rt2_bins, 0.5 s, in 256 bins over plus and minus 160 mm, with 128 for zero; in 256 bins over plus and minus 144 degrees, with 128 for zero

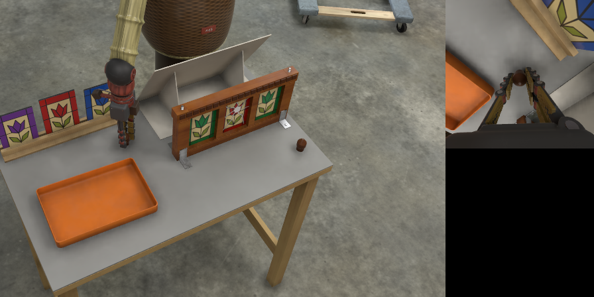R 523 -468 32, 1 0 -100, -75 66 -1, 29. Base. Camera 1642 -870 1354, -54 38 -75, 48 87 9

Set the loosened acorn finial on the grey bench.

0 128 128 121 128 128 128 255 128 128 128
